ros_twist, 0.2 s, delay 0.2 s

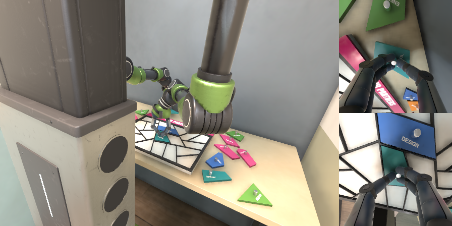R 349 44 845, 4 -3 -100, 46 -89 5, 0, tips 0 -7 145, 12 9 147, -12 9 147. L 642 157 855, 0 0 -100, 87 -49 0, 1, tips 0 10 145, 12 -9 147, -12 -8 147. Base. Camera -284 -296 1267, 83 40 -40, 46 -88 8

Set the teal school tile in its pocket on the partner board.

right_twist: {linear: {x: 0.000, y: 0.000, z: 0.000}, angular: {x: 0.00, y: 0.00, z: 0.00}}
right_gripper: {position: 0.002}
right_thumb: {thumb_x: 0.000, thumb_y: -0.036, thumb_z: 0.004}
right_index: {index_x: 0.000, index_y: 0.020, index_z: 0.003}
right_middle: {middle_x: 0.000, middle_y: 0.024, middle_z: 0.000}
left_twist: {linear: {x: 0.000, y: 0.000, z: 0.000}, angular: {x: 0.00, y: 0.00, z: 0.00}}
left_gripper: {position: 0.000}
left_thumb: {thumb_x: 0.000, thumb_y: 0.000, thumb_z: 0.000}
left_index: {index_x: 0.000, index_y: 0.000, index_z: 0.000}
left_middle: {middle_x: 0.000, middle_y: 0.000, middle_z: 0.000}
cmd_vel: {linear: {x: 0.000, y: 0.000}, angular: {z: 0.00}}
